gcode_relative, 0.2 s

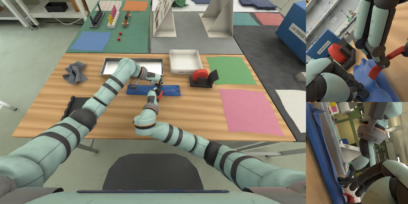R 453 -23 868, 53 -43 -73, 84 13 53, 20, tips 13 23 104, 18 56 105, 3 56 105. L 530 -35 846, -1 -31 -95, -10 95 -31, 0, tips 12 -51 98, 18 -37 104, 4 -32 102. Base. Head 0 52. Camera 134 0 1348, 51 0 -86, 0 -100 0

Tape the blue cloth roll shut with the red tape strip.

T1 G91 G1 X-5.7 Y-1.6 Z4.1 A0.0 B0.0 C0.0 S20.4
